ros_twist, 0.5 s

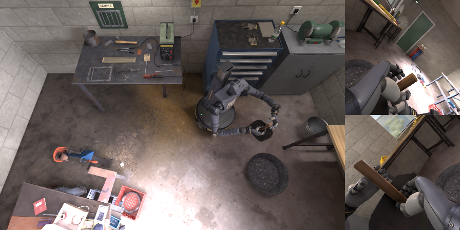R 538 72 608, 8 100 0, 100 -8 0, 22, tips 15 28 124, 20 65 126, 3 65 125, -13 63 121, -27 61 109. L 541 66 716, -9 -98 -17, -100 9 3, 41, tips 15 -18 124, 21 -75 125, 4 -75 125, -13 -76 122, -28 -78 109. Base. Camera 421 -1047 2280, -33 25 -91, 62 79 -1

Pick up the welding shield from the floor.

right_twist: {linear: {x: 0.000, y: 0.000, z: 0.000}, angular: {x: 0.00, y: 0.00, z: 0.00}}
right_gripper: {position: 0.007}
right_thumb: {thumb_x: 0.000, thumb_y: 0.000, thumb_z: 0.000}
right_index: {index_x: 0.000, index_y: 0.000, index_z: 0.000}
right_middle: {middle_x: 0.000, middle_y: 0.000, middle_z: -0.002}
right_ring: {ring_x: 0.000, ring_y: 0.000, ring_z: 0.000}
right_little: {little_x: 0.000, little_y: 0.000, little_z: 0.000}
left_twist: {linear: {x: 0.000, y: 0.000, z: 0.000}, angular: {x: 0.00, y: 0.00, z: 0.00}}
left_gripper: {position: 0.031}
left_thumb: {thumb_x: -0.001, thumb_y: -0.009, thumb_z: -0.001}
left_index: {index_x: 0.000, index_y: 0.010, index_z: 0.000}
left_middle: {middle_x: 0.000, middle_y: 0.011, middle_z: -0.001}
left_ring: {ring_x: 0.000, ring_y: 0.010, ring_z: 0.000}
left_little: {little_x: 0.000, little_y: 0.014, little_z: 0.000}
cmd_vel: {linear: {x: 0.000, y: 0.000}, angular: {z: 0.000}}
